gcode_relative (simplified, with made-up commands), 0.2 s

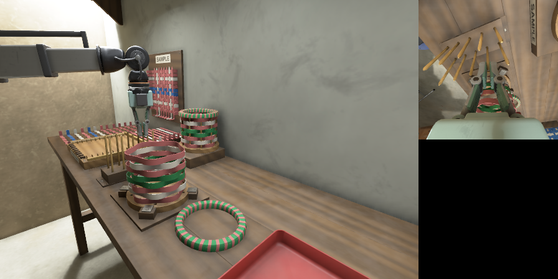R 671 -226 151, 0 0 -100, 95 -31 0, 5. Base. Camera 364 -893 327, 65 71 -28, 74 -67 0

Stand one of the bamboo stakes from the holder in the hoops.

G91 G1 X0.0 Y0.0 Z0.0 A0.0 B0.0 C0.0 S0.0
